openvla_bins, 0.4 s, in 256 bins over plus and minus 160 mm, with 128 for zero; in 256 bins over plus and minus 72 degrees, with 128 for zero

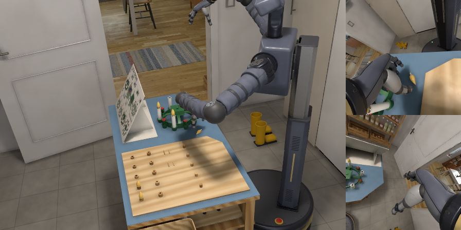R 156 -523 2056, 8 84 54, -93 -14 35, 96, tips 15 -12 123, 21 106 124, 4 106 125, -13 107 122, -28 104 102. L 139 41 1942, 7 84 53, -62 46 -64, 46, tips 15 -5 125, 15 -88 126, 6 -43 74, -10 -40 66, -21 -39 60. Base. Camera 1161, -8 -84 -54

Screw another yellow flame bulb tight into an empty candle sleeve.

128 128 128 128 128 128 255 128 128 128 128 128 128 128 128 128 128 128 128 128 128 128 128 141 137 129 127 127 123 128 128 128 128 128 128 128 128 128 128 128 128 128 128 128 128 128 128
